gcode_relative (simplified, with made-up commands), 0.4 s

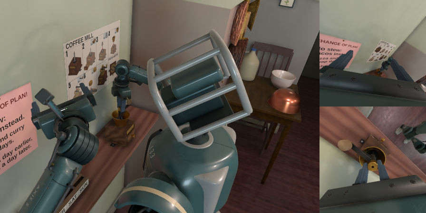R 463 -403 183, 0 0 -100, -80 60 0, 27. L 356 123 538, 74 -67 -7, -62 -73 29, 110. Base. Camera -56 584 901, 27 -81 -53, -92 -37 10

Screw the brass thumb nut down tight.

T1 G91 G1 X0.1 Y0.8 Z-0.1 A0.1 B-0.1 C-12.0 S41.9
